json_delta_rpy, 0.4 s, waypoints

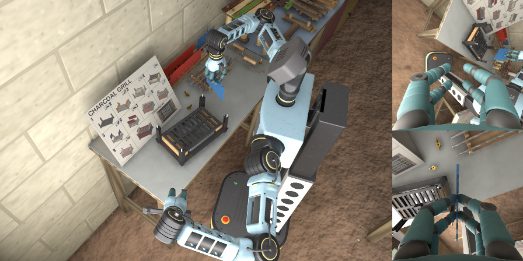R 350 -200 1014, -6 2 -100, -66 -75 2, 0, tips 19 -6 130, 19 6 130, -19 5 131, -19 -7 130. L 301 432 1100, 12 -63 -77, 14 -76 64, 20, tips 19 18 131, 19 -18 131, -19 -18 131, -19 18 131. Base. Camera 142 840 2157, 15 -54 -83, -95 -31 3

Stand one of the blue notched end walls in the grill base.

{"right": {"position": {"x": -20.4, "y": 71.1, "z": -4.8}, "rotation": {"roll": 1.8, "pitch": 0.4, "yaw": 11.5}, "thumb": {"thumb_x": 0.0, "thumb_y": 27.7, "thumb_z": -18.8}, "index": {"index_x": 0.0, "index_y": -39.7, "index_z": -34.6}, "middle": {"middle_x": 0.0, "middle_y": -39.6, "middle_z": -35.4}, "ring": {"ring_x": 0.0, "ring_y": 38.7, "ring_z": -33.2}}, "left": {"position": {"x": 0.1, "y": 1.0, "z": -0.3}, "rotation": {"roll": -0.1, "pitch": 0.0, "yaw": 0.0}, "index": {"index_x": 0.0, "index_y": -0.1, "index_z": -0.3}, "middle": {"middle_x": 0.0, "middle_y": -0.3, "middle_z": 0.1}, "ring": {"ring_x": 0.0, "ring_y": 0.3, "ring_z": 0.1}}, "base": {"forward": 0.1, "left": 0.1, "turn_left": 0.0}}
